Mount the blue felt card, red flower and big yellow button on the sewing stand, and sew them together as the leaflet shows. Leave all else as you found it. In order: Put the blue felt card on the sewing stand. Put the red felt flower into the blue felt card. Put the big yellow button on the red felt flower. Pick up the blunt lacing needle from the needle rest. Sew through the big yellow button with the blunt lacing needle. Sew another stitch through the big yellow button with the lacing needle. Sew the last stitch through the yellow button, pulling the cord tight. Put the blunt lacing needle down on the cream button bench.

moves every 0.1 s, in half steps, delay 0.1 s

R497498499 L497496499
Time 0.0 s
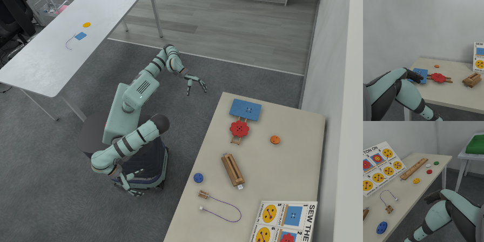C556 R428738329577558526499542409080t513490603i518589604m503590605e450703382 L492745456511565425401503488080t513510603i518411604m503411605e449748553

R497494499 L497492499
R494486499e493486514 L496484501e496486501
R493474500501500497500e490476517 L494472499501500497500e487468502
R488462501e498476504 L493460500e484458501
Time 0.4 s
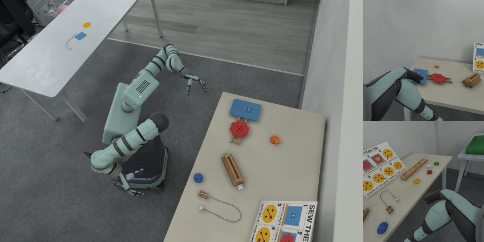C556 R428736329577558526499542409080t513490603i518589604m503590605e449701383 L492742456511565425401503488080t513510603i518411604m503411605e448746553

R481448501499500496500e492464498 L493456500e484456498
R471428500499500491500e472436505 L496450498e483448497
R461414502499500488500e456420510 L497446499500500500500e485446496
R457410505498500487500e451418514 L497442499e488448496
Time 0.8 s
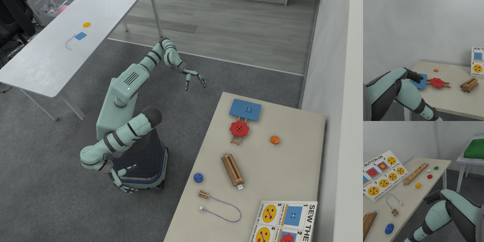C556 R423722330580554526501542409080t513490603i518589604m503590605e444690383 L491732456512565425401504488080t513510603i518411604m503411605e444735553

R465422502498500489500e457428512 L497450499e489454495
R472434502499500491500e465436509 L500458500e488458496
R472436502499500491500e468438507 L500458500e488458496
R469436501499500491500e467438508 L497456499e488458496
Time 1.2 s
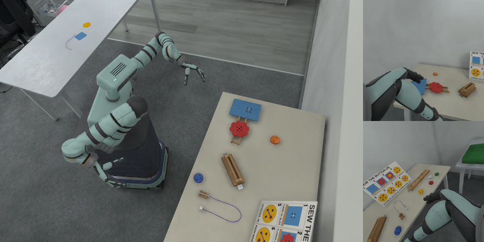C556 R415705331584547525505540409080t513490603i518589604m503590605e433672385 L491721456511565425401504489080t513510603i518411604m503411605e440723552

R469440501500500493500e468442507 L496458498e489460495
R472442502500500493500e473444506 L499460498e489462495
R474440501500500493500e471442507 L500458500e489460495
R472438502500500493500e467440508 L500456500e489458495
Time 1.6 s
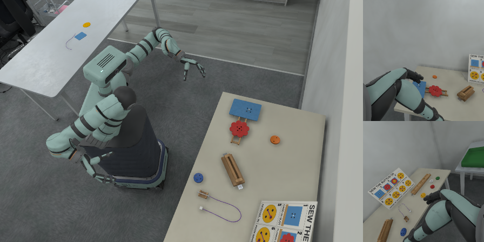C556 R409691331587543525507540409080t513490603i518589604m503590605e425658385 L491712456511565425401504489080t513510603i518411604m503411605e437713552

R471438503499500491500e467442508 L497456499e489458495
R472442502500500493500e471446507 L497460499e491462494
R477448501498500494500e476450504 L499464498e492464496
R477448501498500494500e476448504 L499462498e491462494
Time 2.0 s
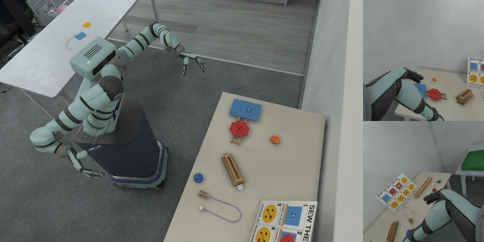C556 R404678332589538525509539408080t513490603i518589604m503590605e417644386 L491703456511565425401504489080t513510603i518411604m503411605e435704551

R474442501500500493500e470444506 L499456498e491458494
R474444501500500493500e473446506 L499456498e491460494
R475446502500500493500e475450505 L498458501e492462496
R479450502e479452505 L500462500e492464496
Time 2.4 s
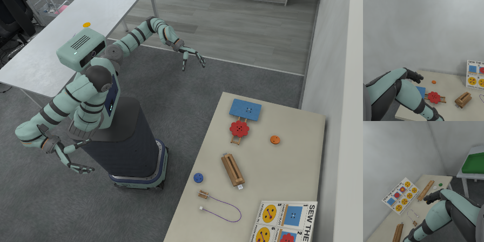C556 R399666332591533525511538408080t513490603i518589604m503590605e411632387 L491695456511565425401504489080t513510603i518411604m503411605e433694550

R478448500499500496500e477450506 L500460500e494460494
R478450500499500496500e476450504 L500460500e494460494
R479452502499500496500e479452502 L499464498e494464494
R481458501499500496500e484454498 L499466498e494464494
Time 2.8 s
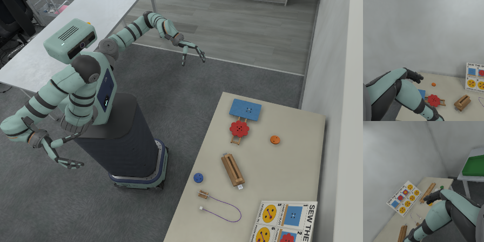C556 R395655332592530525513537408080t513490603i518589604m503590605e405621388 L492687456511565425401504489080t513510603i518411604m503411605e431686549

R486468500499500496500e489460495 L499474498501500502500e495470496
R492480498e494476499 L499484498e498482497
R497490499e498492501 L502494499
hold
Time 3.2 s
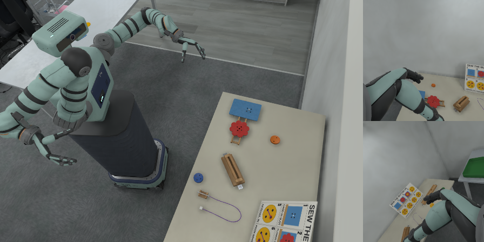C556 R392649333593528525513536408080t513490603i518589604m503590605e402612387 L492683456511565425401503489080t513510603i518411604m503411605e429679548

hold
hold
hold
hold
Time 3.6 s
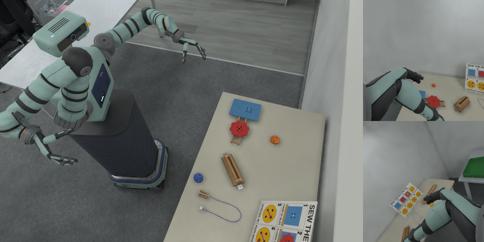C556 R393649333593528525513536408080t513490603i518589604m503590605e402612387 L493683456511565425401503489080t513510603i518411604m503411605e430679548

R494496499 L495508511509500492500
L496538541534502475500e475492524
L489574577566508458500e449478546
L476594603586516449500e432474553
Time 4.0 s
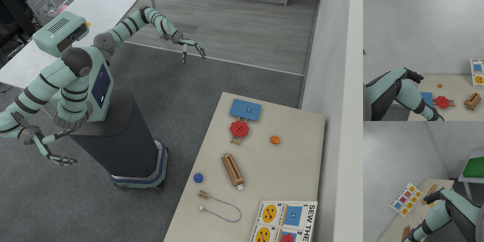C556 R393649333593528525513537408080t513490603i518589604m503590605e402612387 L492690463519576438402518492080t513510603i518411604m503411605e427679551

L462588608590522454500e425472550
L459566586574520467500e438476537
L471534546544514483500e465484516
L488510515517506496500
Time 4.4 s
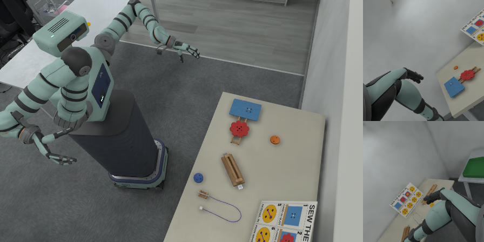C556 R392649333593528525513536408080t513490603i518589604m503590605e402612387 L486708485540590484413543525080t513510603i518411604m503410605e411673561

hold
hold
L498496497
hold
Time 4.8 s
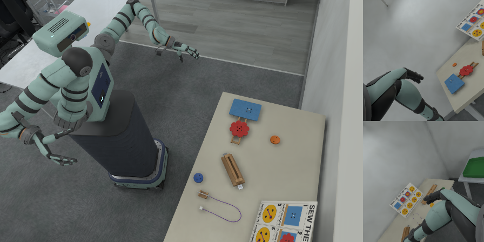C556 R393649333593528525513537408080t513490603i518589604m503590605e402612387 L486709486540591487414542528080t513510603i518411604m503410605e410672562

R494496494500504500500
R493492486497510502500e517510493
R490488478492518503500e530518487
R487482470488526503500e542528479
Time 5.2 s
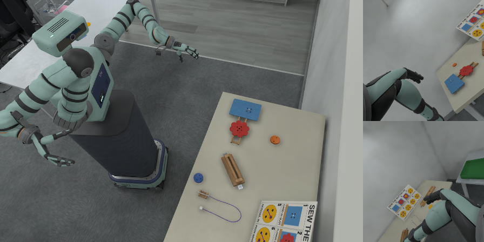C556 R392648331594530519508535407080t513490603i518589604m503590605e403613387 L485709486540591487414542527080t513510603i518411604m503410605e410672562

R483476463484532506500e551538473
R478466460478538507500e559550465
R477454462471542510500e565564461
R480442467461544514500e568576454
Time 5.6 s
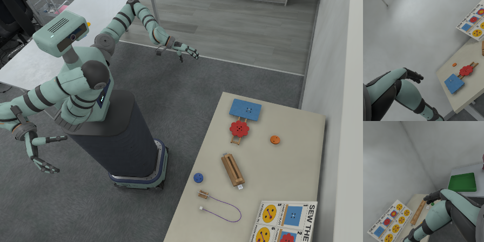C556 R388642322593536489481521404080t513490603i518589604m503590605e414621381 L485709486540591487413542527080t513510603i518411604m503410605e410672562

R492428477452542518500e566590448
R506418491444538521500e565606442
R532412508437532528500e555620439
R564414527432522536500e546632435
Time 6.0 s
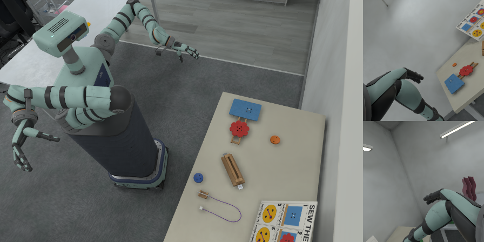C556 R388626317577537448453479414080t513490603i518589604m503590605e428640369 L485709486540591487414542527080t513510603i518411604m503410605e410672562

R601430543431510544500e528640431
R636456555432500553500e512648429
R666494564436488560500e494648434
R690548567443478570500e475652435
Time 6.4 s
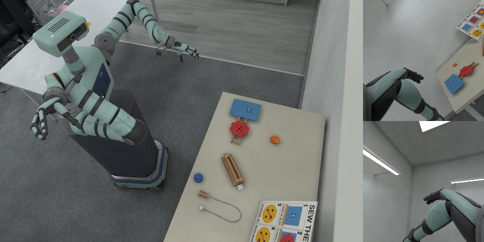C556 R413614327560529426466425443080t513490603i518589604m503590605e435670354 L485709486540591487414542527080t513510603i518411604m503410605e410672562

R699604566453472577500e455646436
R691660565464466582500e438636440
R680704581470450588500e427614441
R660708619481424583500e435566447
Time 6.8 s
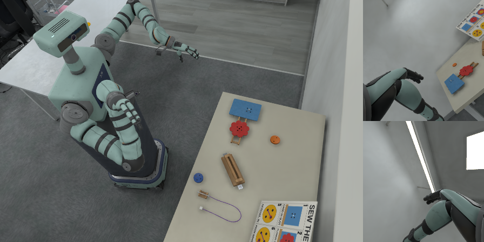C556 R456641343556539427527408472080t513490603i518589604m503590605e426701340 L485709486540591487413542527080t513510603i518411604m503410605e410672562

R616682651500406572500e457512454
R565656657516408564500e475478459
R520640641525422563500e483464463
R488626614531440564500e486462468
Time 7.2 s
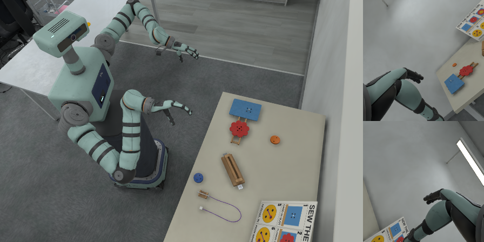C556 R478682376562571466577436508080t513490603i518589604m503590605e416707330 L485709486540591487414542527080t513510603i518411604m503410605e410672562

R466608586533456560500e485466471
R456586561530470552500e486472476
R459562542525480544500e489478483
R466540528518488534500e492484488
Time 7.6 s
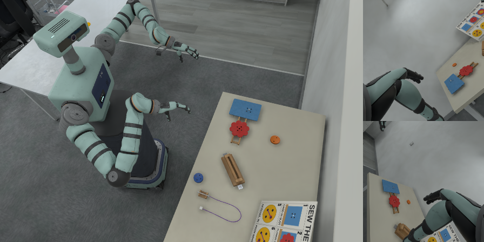C556 R471706394533595497592469522080t513490603i518589604m503590605e414700324 L485709486540591487414542527080t513510603i518411604m503410605e410672562

R477522516511492519500e496492493
R490506507506496508500e498498497
R497498502e500498500
hold
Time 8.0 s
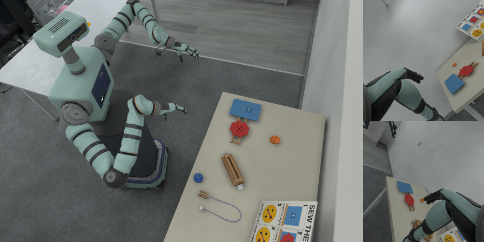C556 R467711397520598505595479524080t513490603i518589604m503590605e412698323 L485709486540591487414542527080t513510603i518411604m503410605e410672562

hold
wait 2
R497494499
R494494499
hold
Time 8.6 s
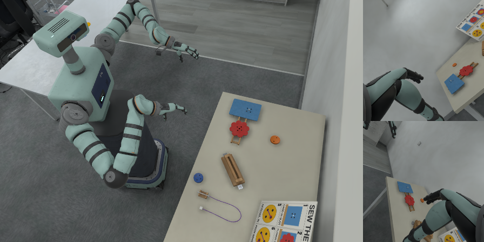C556 R467711397520598505595479525080t513490603i518589604m503590605e412698323 L485709486540591487414542527080t513510603i518411604m503410605e410672562

R497496499
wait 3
Rt500496499i500505498m500502499
Rt500489494i500513493m500509495
Rt499484490i500516490m500514491
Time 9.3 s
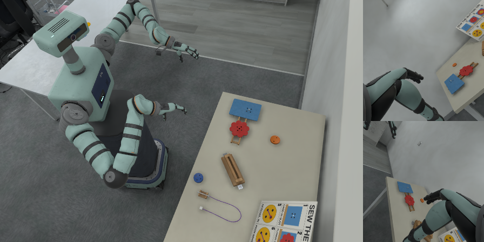C556 R467711397520598505595479525080t513487602i518592603m503591605e412698322 L485709486540591487414542527080t513510603i518411604m503410605e410672562

Rt499484488i500516488m500516489
Ri500513490m500513490
Ri500509491
Rt501498498
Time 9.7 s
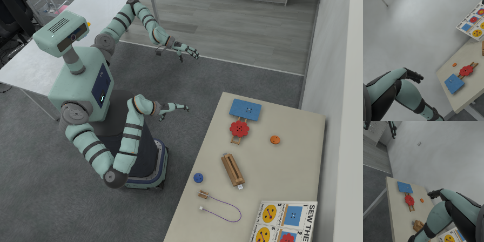C556 R466711397520598505595479525080t512470591i518608594m503609592e412698322 L485709486540591487414542527080t513510603i518411604m503410605e410672562

Rt501499499
Ri500500499 B501501500
B503504498
Ri500499501 B507509496
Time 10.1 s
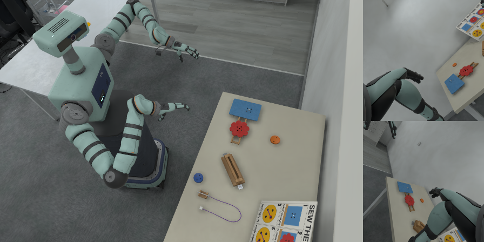C556 R467711397520598505595479524080t513469589i518611589m503611591e413698323 L485708486540591487414542527080t513510603i518411604m503410605e410672562

B512515494
L503500505500500500500 B517521492
B521526490
L502500506 B525531487
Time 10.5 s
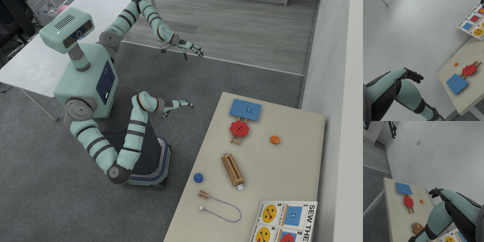C556 R472711401520598505595479522080t513469589i518610590m503611591e416698327 L493708489540591486414542529080t513510603i518411604m503410605e418672567

B529535485
B532540484
B535544483
B538547481
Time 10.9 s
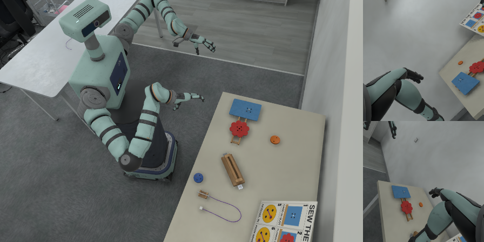C556 R485711411520598504596479518080t513469589i518610590m503611591e425698339 L510708498539591484416542533080t513510603i518411604m503410605e438672578

B541549480
B542551479
B543553478
B544554478
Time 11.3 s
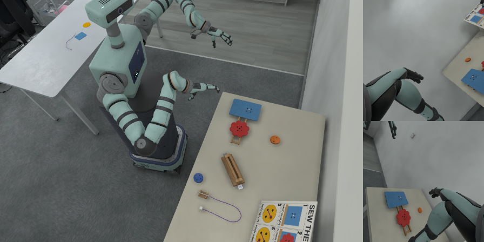C556 R504711423520598502597479512080t513469589i518610590m503611591e439698354 L535709509538591482418542539080t513510603i518411604m503410605e466672593

B545555478
B545554478
L498498501 B544553478
B542552479
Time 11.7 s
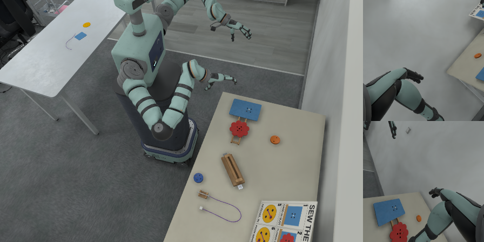C556 R525711435521598501598479505080t513469589i518610590m503611591e455698371 L562709518537591479421542544080t513510603i518411604m503410605e499672606

B540550480
B539547481
B536543482
B532540483
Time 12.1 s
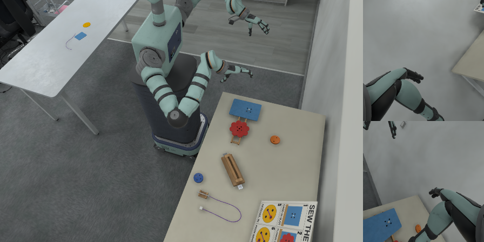C556 R545710445521598500598479499080t513469589i518610590m503611591e471697385 L586709526535591477424542549080t513510603i518411604m503410605e529672617

B529536485
B526531487
B521526490
B517521492
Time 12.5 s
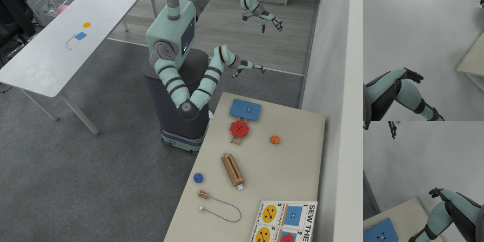C556 R559711450520598499598480495080t513469589i518610590m503611591e483697394 L604709529534591475426542552080t513510603i518411604m503410605e552672624

B512516494
B507510496
B503504498
hold
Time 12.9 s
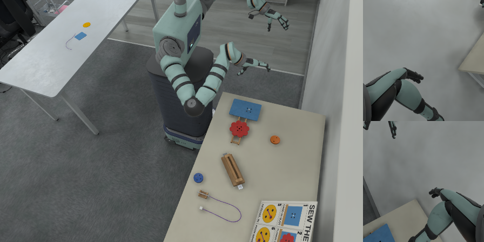C556 R564711452520598498598480493080t513469589i518610590m503611591e489697398 L611709531534591475427542553080t513510603i518411604m503410605e562672627

hold
hold
hold
hold
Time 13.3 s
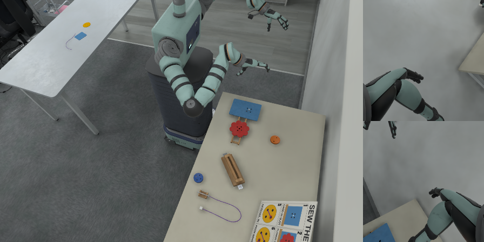C556 R564711452521598499598479493080t513469589i518610590m503611591e489697398 L610708530534591475427542554080t513510603i518411604m503410605e563672627

hold
hold
hold
hold
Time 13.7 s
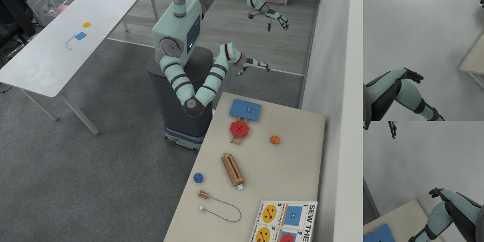C556 R564711452520598498598479493080t513469589i518610590m503611591e489697398 L610709530534591475427542554080t513510603i518411604m503410605e563672627

R506520494503504512500t500502502i500496503m500498502
R517542489506508523500t500503503i500497502m500499501
R520548487506508527500t500511507i500491505m500495502
R517548486507508529500t500503503i500495504m500495504
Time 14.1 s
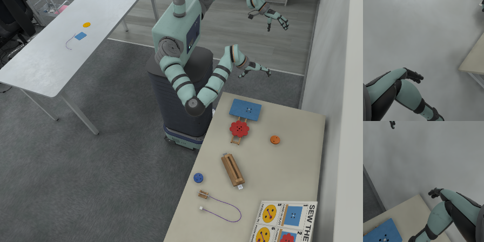C556 R566717450509600501599491489080t513471592i518607592m503609592e491698399 L610709530534591475427542553080t513510603i518411604m503410605e563672627

R515548487506510527500t500506505i500492507m500491508
R517546486506510527500t500506504i500491507m500490508
R517548486506508527500t500507504i500491506m500488508
R517548486506508527500t500506504i500492505m500493504
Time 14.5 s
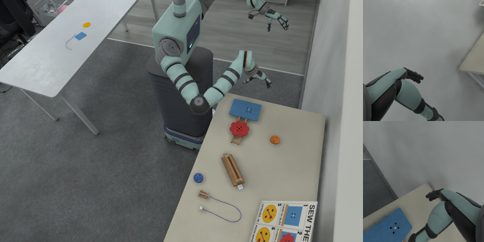C556 R570728447487599506597514482080t513480598i517597600m503599600e496699402 L610709530534591475427542554080t513510603i518411604m503410605e563672627

R517548486505510525500t500505503i500493504m500495503
R517548486505508525500t500505503i500493503m500493502
R517550486508508526500t500507503i500494502m500489502
R517550486508510526500t500509503i500493501m500493501
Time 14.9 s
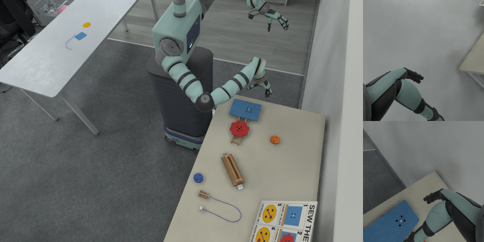C556 R574740444467593513591535478080t513486602i517588605m503590605e502701406 L610709530534591475427542553080t513510603i518411604m503410605e563672627

R516548484505510525500t500513502i500496500m500494500e535518534
R516548484505508525500i500497499m500493500
R517550486505508525500t500510500i501495498m500490500
R517550486505508525500t500505499m500493500
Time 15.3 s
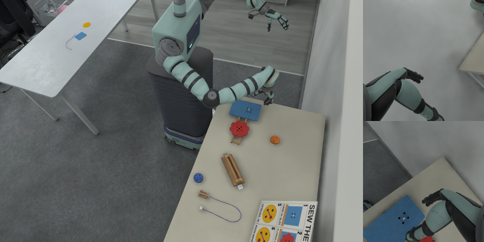C556 R577751441449583520579555474067t513500605i517579607m504580605e509704413 L610709530534591475427542553080t513510603i518411604m503410605e563672627

R517548486505508525500t500504500i500492499m500495500
R514544488506508523500t500505500m500495500
R507526493502506513500t500506500i500495500m500495500
R501508497t500503500m500499500
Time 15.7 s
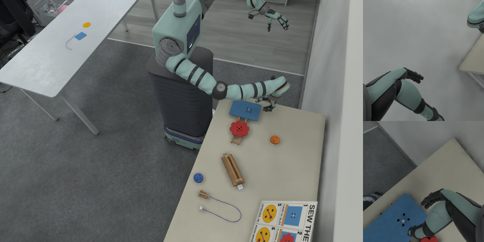C556 R581762439435571528565571473052t513506604i518570605m504572605e519706425 L610709530534591475427542553080t513510603i518411604m503410605e563672627

R496500498499500498500t501515499i500489500m500495500
Rt500501500i500499500m500498500
R497496499i500502500
hold
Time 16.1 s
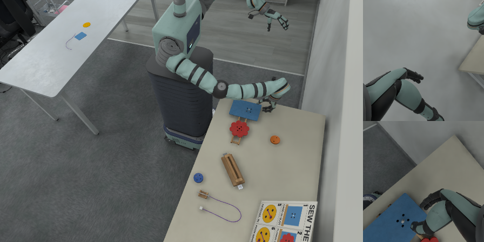C556 R581763439435571528565571472040t513514604i518565605m504568605e520706427 L610709530534591475427542553080t513510603i518411604m503410605e562672627

Rt500498500
hold
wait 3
R494518502
R492536503500498500500
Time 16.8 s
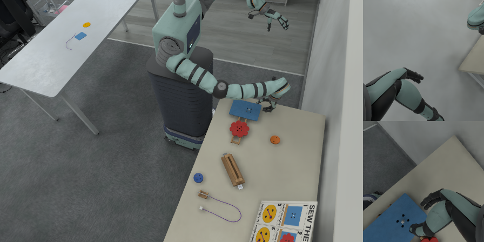C556 R581762439435571528565571472045t513510604i518568605m504569605e520706427 L610709530534591475427542553080t513510603i518411604m503410605e562672627

R492538503
R493534504
R494528502
R493522500
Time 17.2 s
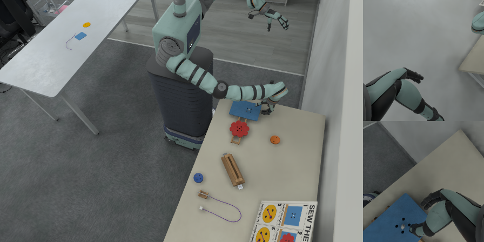C556 R580771439435571527565571473045t513510604i518568605m504569605e520710430 L610709530534591475427542553080t513510603i518411604m503410605e562672627

R489514502
R484508506
R480502506
R477498508
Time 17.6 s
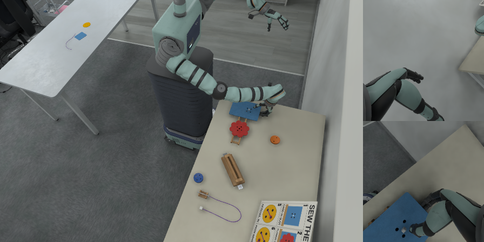C556 R579775440435571527565571472045t513510604i518568605m504569605e519712429 L610709530534591475427542553080t513510603i518411604m503410605e562672627

R474498508
R477498508
R488496503
R497496499
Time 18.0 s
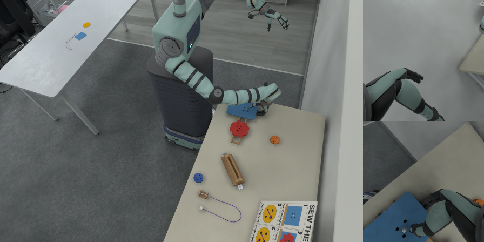C556 R574776442435571527566570472046t513510604i518569605m504569605e515714425 L610709530534591475427542554080t513510603i518411604m503410605e562672627

R492496503
R480496509
R472498509
R472498509t500503500i500497500m500497500
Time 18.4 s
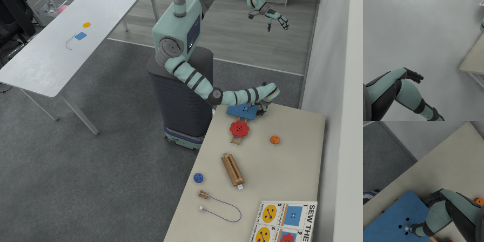C556 R572775443435571527565570472045t513510604i518569605m504569605e513715423 L610709530534591475427542554080t513510603i518411604m503410605e563672627

R483498504i500498500m500499500
R497502499t500508500i500495500m500498500
R505504497t500504500m500496500
R506504498t500504500i500493500m500492500
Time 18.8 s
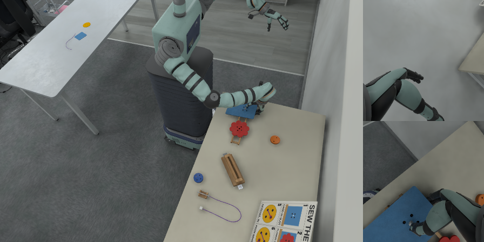C556 R569776444435571527565570472040t513514604i518566605m504567605e511716421 L610709530534591475427542554080t513510603i518411604m503410605e562672627

R503504498t500504500i500495500m500495500
R503502498t500506500i500494500m500494500
R502502496t500509500i500495500m500496500
R502504496t500506500i500493500m500494500
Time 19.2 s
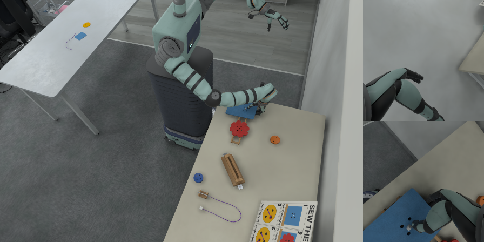C556 R571777443435571527565571472026t513519604i518559605m504558605e512716423 L610709530534591475427542553080t513510603i518411604m503410605e563672627

R503504498t500509500i500494500
R503504498t500504500i500495500m500497501
Rt500504500i500495500m500497501
Ri500499500m500502501
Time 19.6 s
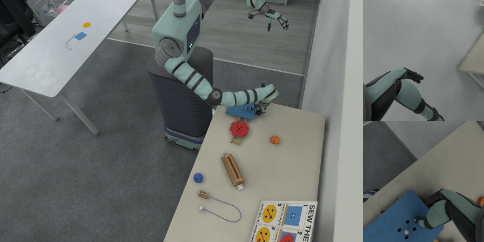C556 R572778443435571527565571473011t513528605i518552605m504550604e513716424 L610709530534591475427542553080t513510603i518411604m503410605e563672627

Rt501508497i500496498m500501499
R497498499t501515495i499492497m500499499
Rt502517493i499490496m500498499
Rt501515494i499492497
